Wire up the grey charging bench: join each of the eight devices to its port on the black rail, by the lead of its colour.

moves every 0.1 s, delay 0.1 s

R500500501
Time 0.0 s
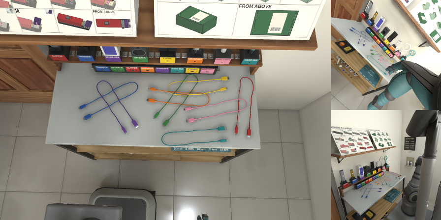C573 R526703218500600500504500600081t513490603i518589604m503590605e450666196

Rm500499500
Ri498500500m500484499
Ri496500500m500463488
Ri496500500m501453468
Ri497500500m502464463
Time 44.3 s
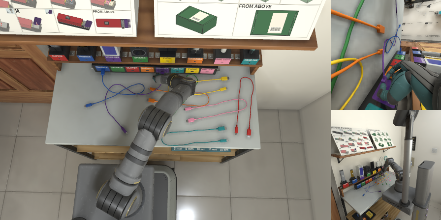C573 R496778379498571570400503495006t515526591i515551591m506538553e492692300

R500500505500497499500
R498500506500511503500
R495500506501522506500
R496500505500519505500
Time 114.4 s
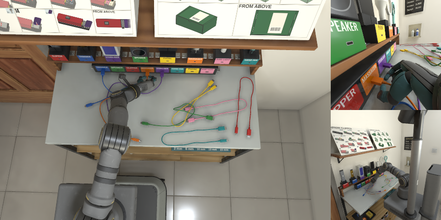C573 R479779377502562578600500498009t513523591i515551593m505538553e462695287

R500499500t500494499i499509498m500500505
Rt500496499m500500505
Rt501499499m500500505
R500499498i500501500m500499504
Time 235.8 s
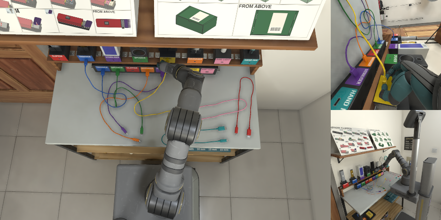C573 R501753381501574567403485518003t511528591i516548591m506538553e512667292

R503501505499488497500
hold
hold
hold
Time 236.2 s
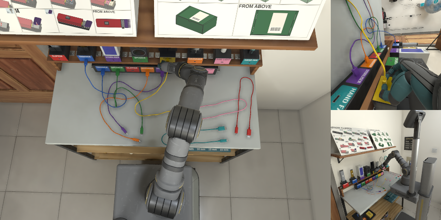C573 R502753381496574567401487508003t511528591i516548591m506538553e513669293

R502502504500492499500
R503503504500485497500
R503503504500487497500
R501502505500496499500
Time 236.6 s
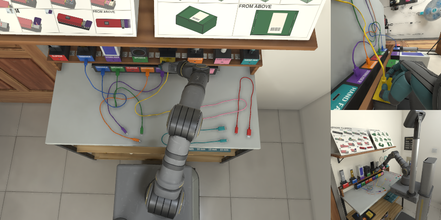C573 R502753381489574566401490495003t511528590i516549592m506538553e514672295

R498501505500514503500
R496501506500528506500
R497501505500524505500
R499501504499510502500
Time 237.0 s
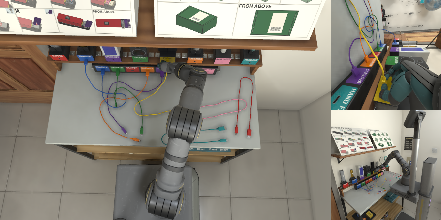C573 R501753381501574567403485519003t510527591i516548591m506538553e513668292

R502500505500488498500
R504501505500473494500
R505501504499476495500
R503501504499490498500
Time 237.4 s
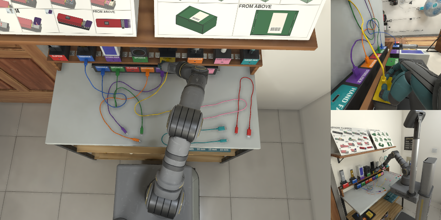C573 R502753381489574566401489496003t512528591i516549592m506538553e514672295

R499501505500512503500
R497501506500527505500
R497501505500524504500
R499501504499511502500
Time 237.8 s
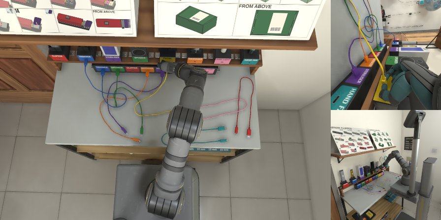C573 R501753381501574567403485518003t510527591i516548591m506538553e513668292

R501501504500496500500
R502501504500487498500
R502501504500488498500
hold
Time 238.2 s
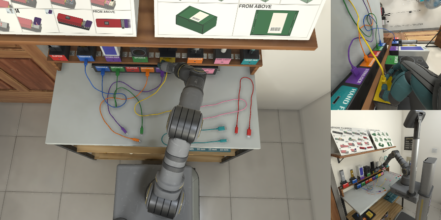C573 R502753381495574567401486509003t511528591i516548591m506538553e513669293

hold
hold
R501500502
R500499500
hold
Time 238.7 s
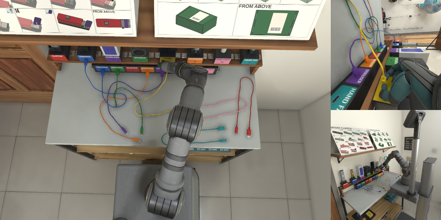C573 R502753381495574567401486508003t511528591i516548592m506538553e513669293

R500499500
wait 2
Rt502513493i502487492
Rt500500499i500499500
Rt500499500i500501500
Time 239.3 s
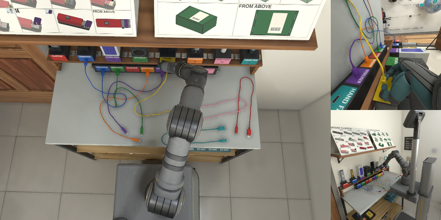C573 R502753381495574567401486508004t511527591i516548592m506538553e513669293

Rt500498500i500502500
Rt500498500i500503500
Rt500497500i500503500
Rt501492500i499509500m500499503
Rt501489500i498513500m500498506
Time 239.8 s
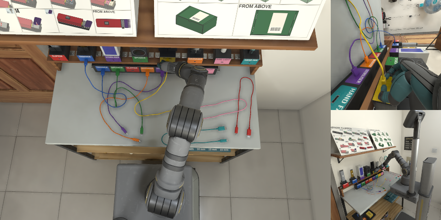C573 R501753381495574567401486508010t511523591i516553592m506538553e513669293

Rt500487501i497517499m500498506
Rt501485507i498517506m500500506
Rt501485511i499517512
Rt502487511i500511512m500501503
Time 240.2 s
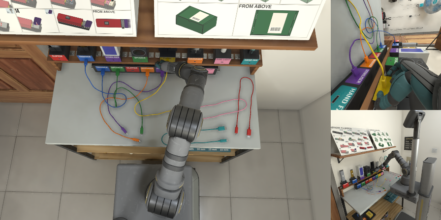C573 R501753381495574567401486508038t512505597i513575599m506537561e513669293

hold
Rt500497503i500502502
hold
Rt500499500
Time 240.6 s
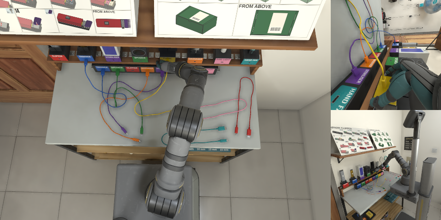C573 R501753381495574567401486508049t513498604i513582605m505537562e513669293

R501494494t500499500
R501485483
R504478472501505501500
R509477466502514503500
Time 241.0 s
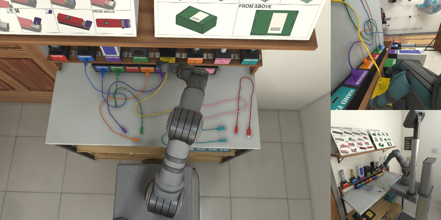C573 R502749376496574567401486509050t513497604i513582605m505537562e513664288

R516482465503522505500
R522491467504526505500
R526500471503527504500
R527507475502527503500
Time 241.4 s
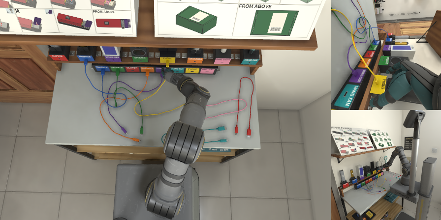C573 R510744363513571569410479538050t513497604i513582605m505537562e511654276

R525515479500527502500
R522523483498527502500
R517530488497527501500
R512535492495527501500
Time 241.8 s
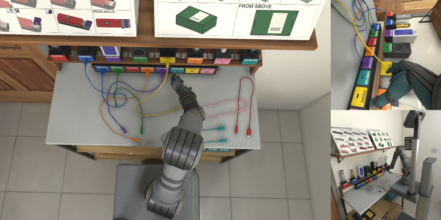C573 R519752356534572560430477567050t513497604i513582605m505537562e510654276

R508538494494526501500
R506537495493523501500
R505533495495517501500
R504527496
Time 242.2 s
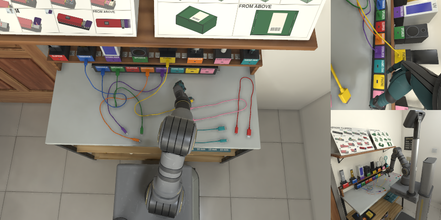C573 R522766354548577542453483586050t513497604i513582605m505537562e507660285

R503518498499504500500
R501509499
hold
R500500500
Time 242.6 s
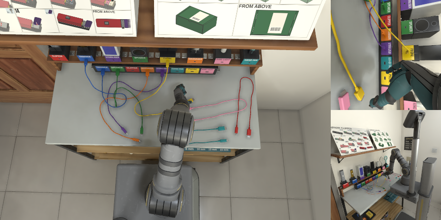C573 R523771353550577539456484588050t513497604i513582605m505537562e507663289

hold
R501501501500499500500
R501508499500496500500
R501515498500492500500
R501520497500490500500
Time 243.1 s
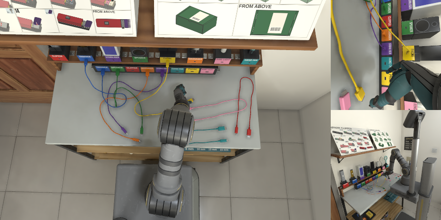C573 R523773353549577541453484587050t513497604i513582605m505537562e509665290

R501521498500489500500
R501518499500491500500
R500513500500494500500
R500507500500497500500
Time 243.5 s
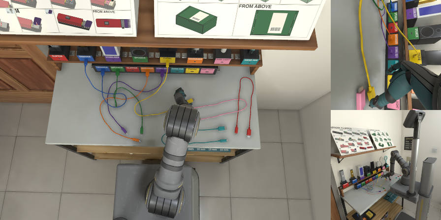C573 R523780352543577547442484580050t513497604i513582605m505537562e512670295

hold
R498500503
R497500507
R495500510
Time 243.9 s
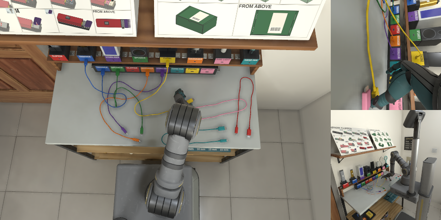C573 R522781353543577547441484579050t513497604i513582605m505537562e512671295

R495500510
R495500509
R495499508
R497495506t501501501
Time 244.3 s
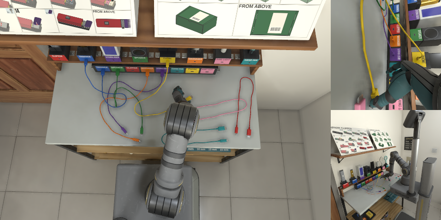C573 R520781356543577547441484579050t512496604i513582605m505537562e511672296

R499491502
R501488499
R502487499
hold
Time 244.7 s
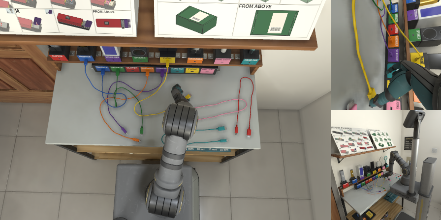C573 R520778357543577548441484579050t513497605i513582605m505537562e510669294

R501496500
hold
hold
R500495500499502498500t500501498i500494494
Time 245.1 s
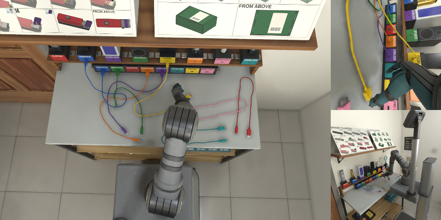C573 R520776357543577548441484579049t513497605i513582605m505537562e510668293

R500492500498504495500t500506494i500488487
R502492498498505493500t499510487i500489487
R503495496497505492500t499510487i500491491
R505499494497506492500t500510490i501490497
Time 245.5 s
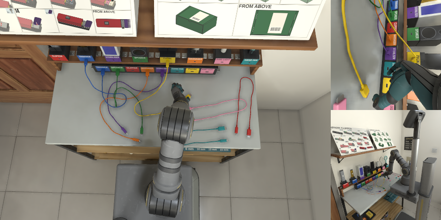C573 R521774356551575543445490583032t513508595i513568592m505537562e506665291

R506502493497506493500t501510496i501494500
R506504493497505494500t501508499i501495500
R505504493497504494500t501506499i501495499m500500499
R503503495497503496500t500499500i500499500m500499500
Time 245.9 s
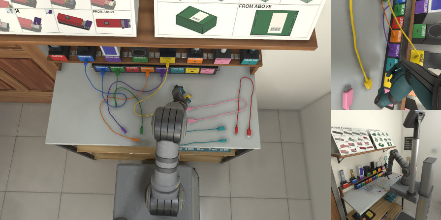C573 R523775353560571536450498586019t514517591i514560591m505537562e502665292

Rt500501500
Ri500498500
Rt501510497i502488495m500500498
Rt500502499i500498499m500501500
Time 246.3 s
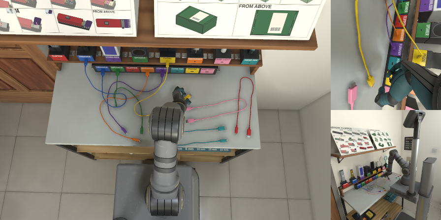C573 R523775352562571534451500587014t514520590i515556590m506536562e501665292

Rt500499500i499504501
Rm500500501
hold
hold
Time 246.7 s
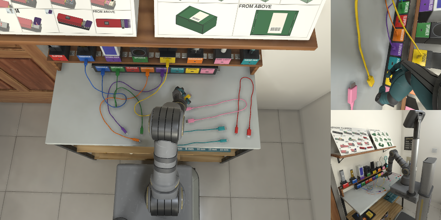C573 R523775352562571534451500587016t514519590i514560591m506537562e501665292

R504507502501495500500
R506515503501490500500
R507520502500487500500
R504521501500488500500
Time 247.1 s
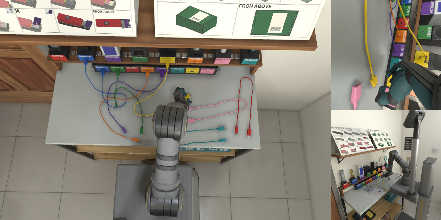C573 R525780353558570541442500582017t514519590i514560591m506536562e505669295

R502518500
R501514500
R500508500
hold
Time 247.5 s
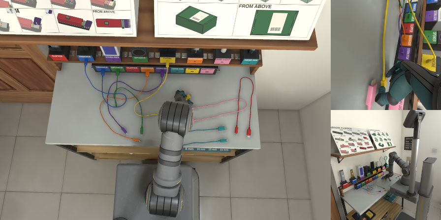C573 R525785354555570545438500578017t514519590i514560591m506536562e508674298

hold
R501502500t500502500i500498500
R501503500t501504500i501495500
hold
R501503500t501504501
